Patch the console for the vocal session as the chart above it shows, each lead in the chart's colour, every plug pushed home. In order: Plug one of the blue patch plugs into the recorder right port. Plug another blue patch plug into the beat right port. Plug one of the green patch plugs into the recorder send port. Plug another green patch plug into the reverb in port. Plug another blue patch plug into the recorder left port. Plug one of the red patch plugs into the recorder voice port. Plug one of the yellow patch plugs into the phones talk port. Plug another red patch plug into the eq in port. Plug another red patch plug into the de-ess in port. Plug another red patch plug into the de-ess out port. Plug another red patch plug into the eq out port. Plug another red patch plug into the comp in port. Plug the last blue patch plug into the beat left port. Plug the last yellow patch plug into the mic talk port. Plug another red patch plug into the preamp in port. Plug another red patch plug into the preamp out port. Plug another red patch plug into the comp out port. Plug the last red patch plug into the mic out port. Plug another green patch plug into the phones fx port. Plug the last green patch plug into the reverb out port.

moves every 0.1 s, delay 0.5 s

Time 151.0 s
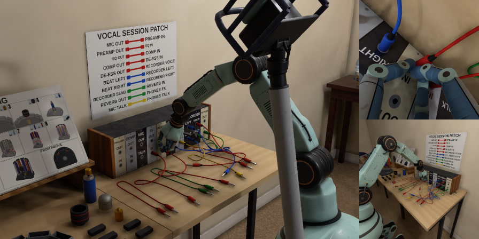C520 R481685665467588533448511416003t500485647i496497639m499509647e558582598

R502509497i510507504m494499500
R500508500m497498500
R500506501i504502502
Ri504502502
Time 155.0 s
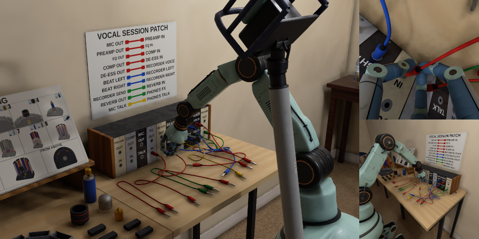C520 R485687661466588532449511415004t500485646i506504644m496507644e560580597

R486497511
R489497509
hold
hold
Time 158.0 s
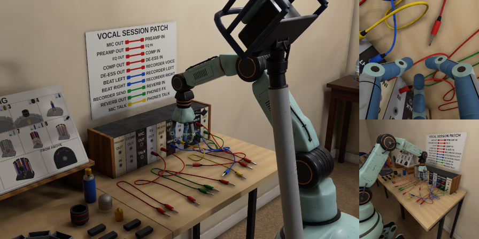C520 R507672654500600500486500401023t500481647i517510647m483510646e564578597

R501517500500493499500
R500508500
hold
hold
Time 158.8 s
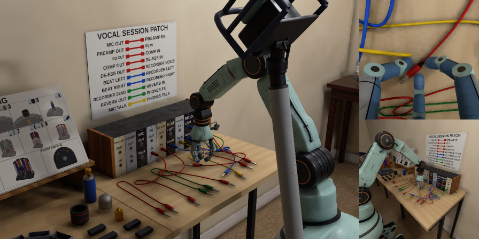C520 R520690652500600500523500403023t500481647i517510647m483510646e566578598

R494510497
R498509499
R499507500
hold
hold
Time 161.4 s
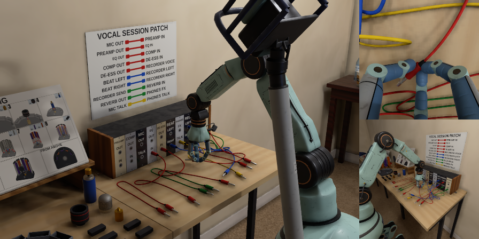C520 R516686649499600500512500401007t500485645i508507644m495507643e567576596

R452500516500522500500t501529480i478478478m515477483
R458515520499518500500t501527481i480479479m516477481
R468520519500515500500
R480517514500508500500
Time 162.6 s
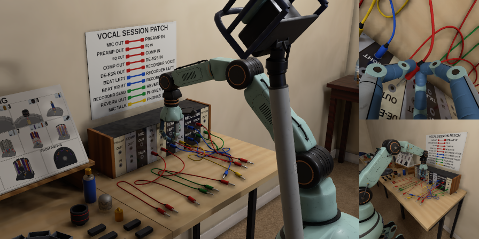C520 R489672657500600500450500413005t500486645i506506643m494507643e553588603

R496501504500503500500t500525485i493483491m505482491
R496501504500504500500
R496501504500503499500
R496500504t500526484i494482491
R496500504
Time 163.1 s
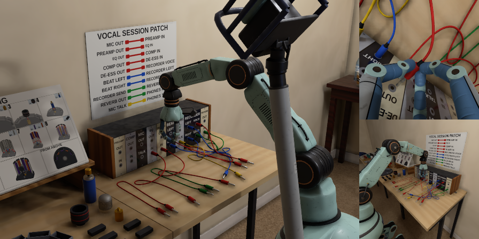C520 R489672657500600500450500413005t500485645i506506643m493506644e553588603

R496500504501500502500
R496500503503500504500
R497499502504500504500
hold
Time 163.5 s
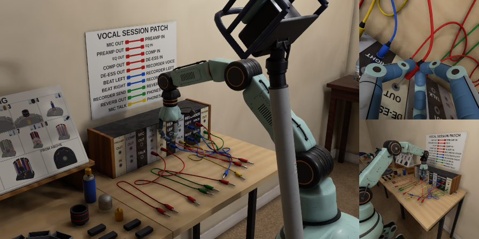C520 R487672659501600500446500416005t500485645i506506643m493506644e551591604

hold
R500500500501500501500
R499499501504500505500
R497499502507500508500
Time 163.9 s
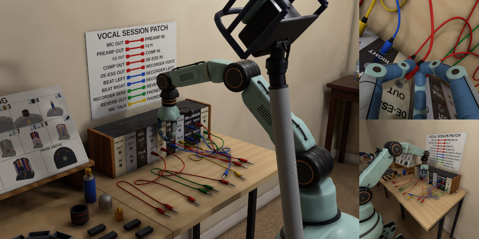C520 R485672661497600502446501416006t500485645i507506643m493506644e552590604

R497498503509500510500t500527482i490481488m509480488
R496499504510500510500t500522486i488488490m511486490
R497499503506500506500t500508496i497495497m503495497
Rt500497501i501500500m499501500
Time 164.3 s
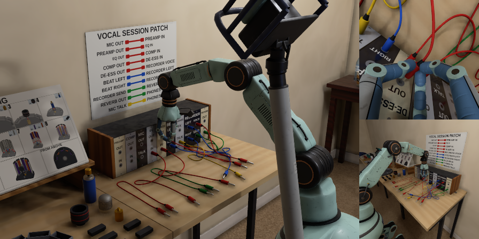C520 R485672661495600505446501416006t500486645i507506643m493506644e553588603

Rt500494502i501500499m497501500
hold
Ri500500499
R500501500501499501500
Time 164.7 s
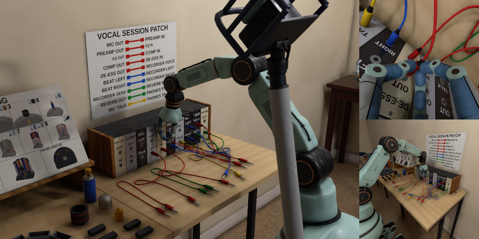C520 R484672662482597517445505416004t500489643i507506644m494507644e558583599

R501503499506497504500
R503504498510495508500i499499500
R504504498511496510500
R503504498510499509500
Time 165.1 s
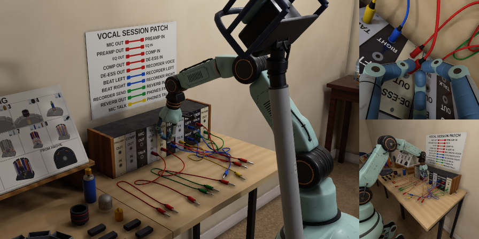C520 R483671663481597518445505416010t500484644i510507644m492507644e558583599

R501503498506500506500t500501500
hold
Ri501497500
Rt500497502i503497503m498499503
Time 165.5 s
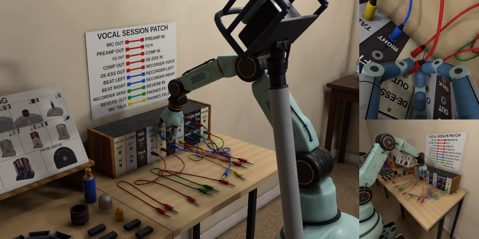C520 R484672662473593526449509414011t500483645i508508643m491507644e563578594

Ri503498503
Rt500497501i501498502m499499502
R500500501i503500501m503498501
Rm504497500
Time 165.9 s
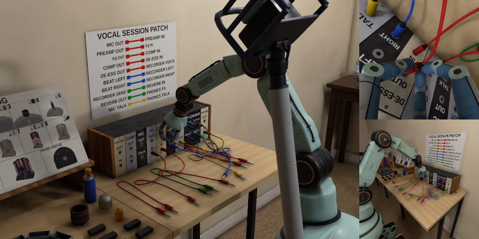C520 R484673662466588533449512415011t500482645i508508643m491507644e565576593

Rt500501500i499499500m500499500
Rt500512495i485491491m513492491
Rt500523488i472484479m525485478
Rt500524486i471482475m529483474
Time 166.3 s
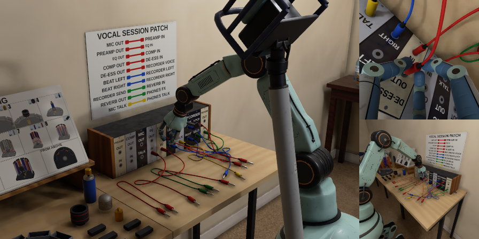C520 R484673662466588533449512415014t500479647i510507647m489507646e565576593

Rt500519490i478486483m519485484
Rm518485485
Rt500520489i476485481m521485482
R499500501t500519490i477486482m520485483
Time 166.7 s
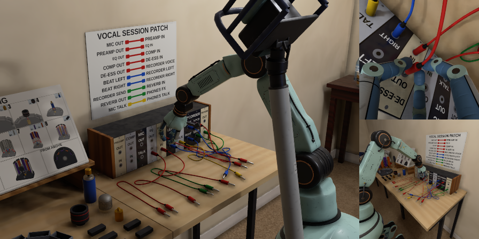C520 R484673662466588533449512415008t500482646i508506645m493506645e565576593

R498499502t500521488i475484479m523484480
R497499504t500524486i472483475m525482477
R494500506t500527484i469481471m528481473
R491499509t500526484m527481473
R489499511
R488499512
R491499509
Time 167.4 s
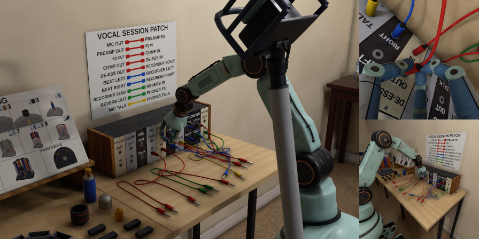C520 R484673662466588532449511415006t500483645i507505645m496506644e564577593

hold
hold
R498499502
R500499500t500519489i475484480m521484481
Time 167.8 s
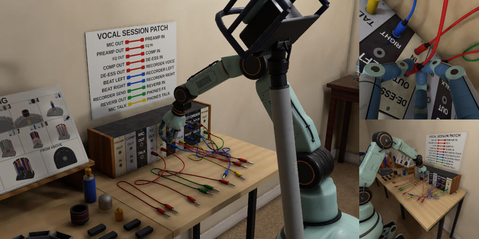C520 R482673664467589532448511415006t500484645i508506645m497506643e562579595

R500499500t500507497i491494495m508494495
Rt500499500i501501500m500501500
Rt500498500i502501500m499501500
hold
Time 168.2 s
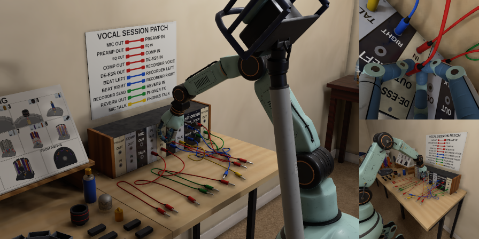C520 R482673665467589532448511415006t500484644i508506645m497507643e562578595

hold
hold
hold
R501498499499500498500m500499499
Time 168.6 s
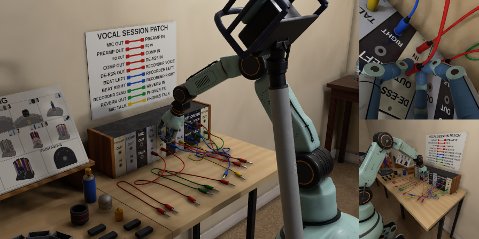C520 R482673664466588533448511415010t500482645i509507646m495508644e563578594

R502496499497500497500
R504493498495500495500
R507489498492501492500t500503500
R511486496490504491500t500504499i500498499
R515485495489509492500t500502500i504501500m494503501
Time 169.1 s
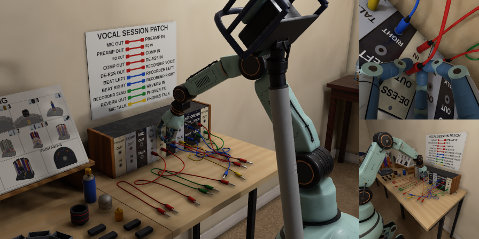C520 R482672664467589532449512415012t500481645i510508646m495508644e563578594

R521485495487519494500t500499501i505502501m491502502
R527488496486528494500t500497502i505502502m491502503
R533491496486536494500i504501501m493501502
R537494497487543494500t500498501
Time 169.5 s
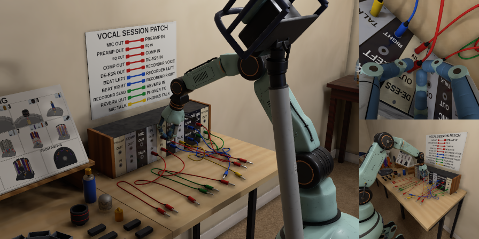C520 R485668663477595523447507415009t500484645i510507645m495508643e562579596

R539498497490546494500
R540502498493546495500i501501500
R539506498496545497500
R540508498499547499500
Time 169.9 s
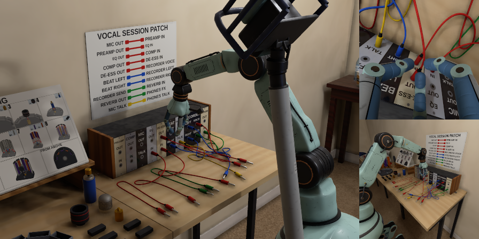C520 R497663660491599509419498441019t500482646i515509646m486510646e564579597

R539511498500546499500
R538513498500546499500
R536515498500545500500
R535517497500545500500
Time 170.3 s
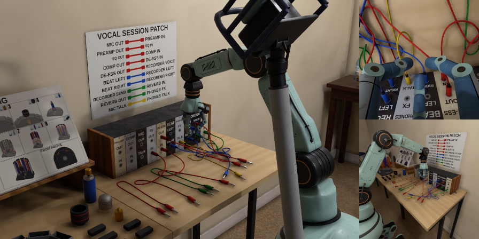C520 R514664659500600500400500506022t500481646i517510646m484510646e569576596

R534520497500546499500
R532522497500546499500
R528523497500546500500
R523523496501545500500
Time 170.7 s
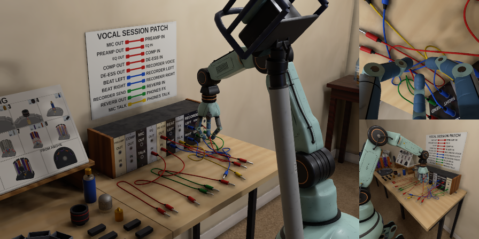C520 R531669658500600500427500569022t500481646i517510646m484510646e576572592

R518522496501541499500
R513520496500536499500
R509518496500529500500
R506514497500519500500
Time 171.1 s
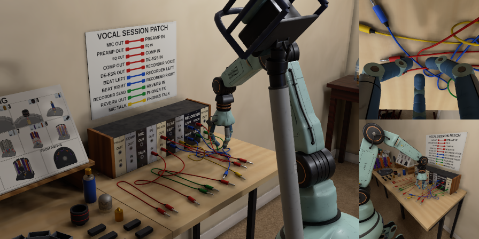C520 R545679657500600500489500599022t500481646i517510646m484510646e579570591

R504508498500510500500
R502505498
hold
R500501500
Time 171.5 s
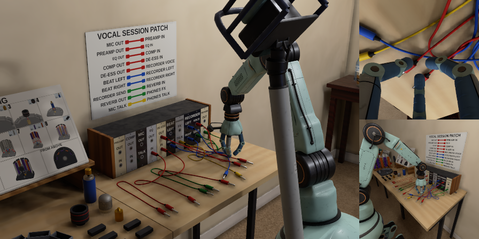C520 R551688655500600500542500591022t500481646i517510646m484510646e579571593

hold
hold
R501499499503495503500
R503498497506490507500
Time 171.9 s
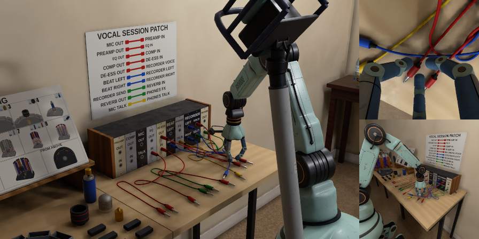C520 R552690654500600500550500586022t500481646i517510646m484510646e579571594

R505497495507488509500
R505498495506488508500
R506502498504492505500
R507507501
R506510500
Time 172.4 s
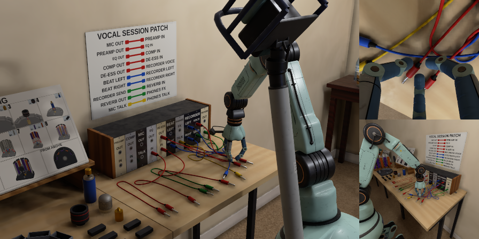C520 R552690654495600504544499590022t500481646i517510646m484510646e580570591

R503511500
R501509500
R500507500
hold
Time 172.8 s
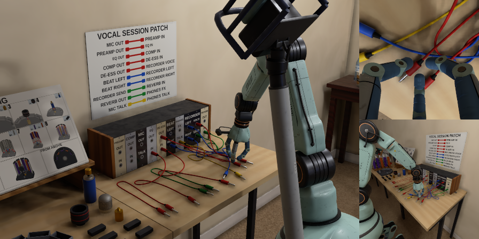C520 R555691653486599509533496594022t500481646i517510646m484510646e583568588

hold
Rt500504500i496497500m503497500
hold
Rt500504500m503498500
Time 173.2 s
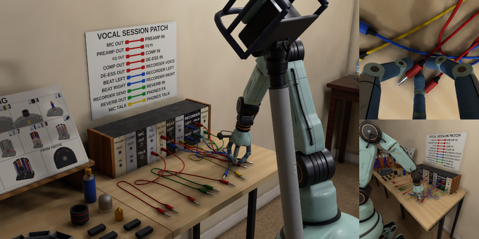C520 R556695653486599509533496594022t500481646i517510646m484510646e582569591

Rt500499500i495497500m504498500
Rt500499500m499500500
Ri495497500m499500500
Ri495497500
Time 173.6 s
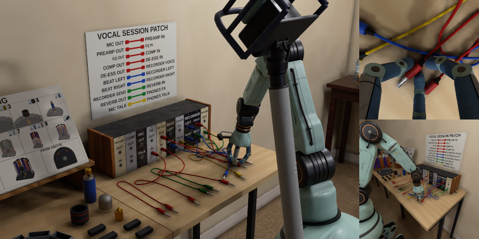C520 R556695653486599509533496594018t500483647i515509647m485509646e582569591

Ri495496499
Ri494496499
Rt500506497i492495495m507496496
Rt500518491i479487484m521488487
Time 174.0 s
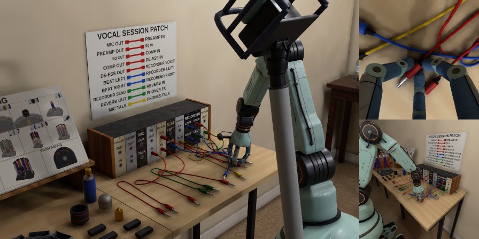C520 R556695653486599509533496594015t500482647i511507647m486508647e582569591

Rt500528483i471482471m531482475
Rt500528482i470480469m529482474
Rt500524485i473481472m526482477
Rt500517491i479484481m520486485
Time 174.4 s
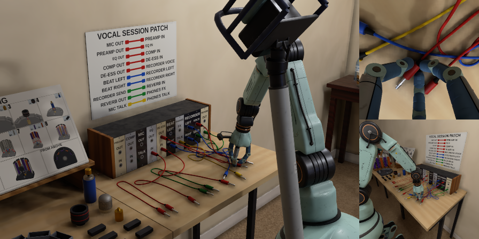C520 R556695653486599509533496594011t500482647i506505647m487508646e582569591

Rt500516492
hold
Rt500512494i484487487m516489489
Rt500504498i494495496m506496497
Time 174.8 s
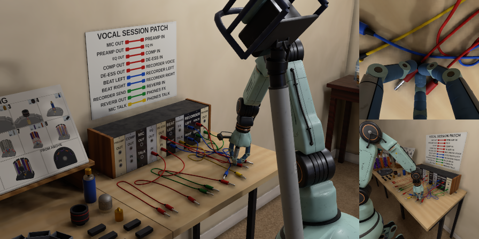C520 R556695653486599509533496594003t500488644i502506645m492507644e582569591

Rt500499500i501500500m499500500
Rt500497500i502502500m497502500
Rt500497500i503502500
hold
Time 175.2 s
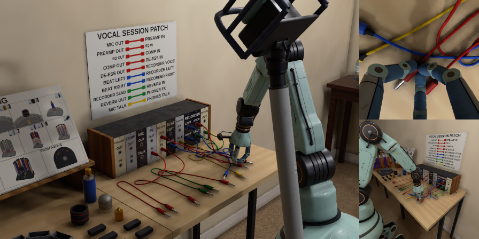C520 R556695653486599509533496594004t500488644i502506645m492507644e582569591

Ri501501500
Rt500499499
hold
hold
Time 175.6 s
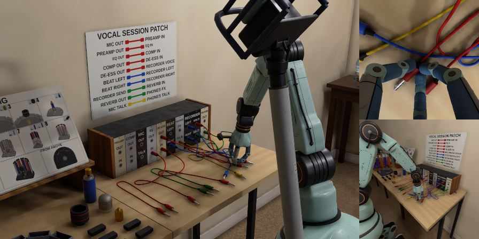C520 R556695653486599509533496594009t500485645i505507645m489509644e582569591

Rt500503500
hold
hold
Rt500502500
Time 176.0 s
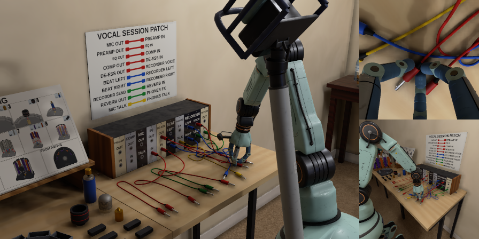C520 R556695653486599509533496594012t500483644i506508646m489509644e582569591

Rt500502500
R500500500499500499500
R501499500497500496500
R503499499495499493500t500502499i500499499m500499500
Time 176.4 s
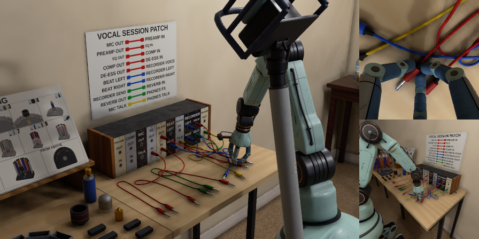C520 R556695653486599509533496594011t500485644i506509646m489510644e582569591

R503498499494499491500
R503499499495499491500i501499499
R502501499497500494500
R501502500t500499500
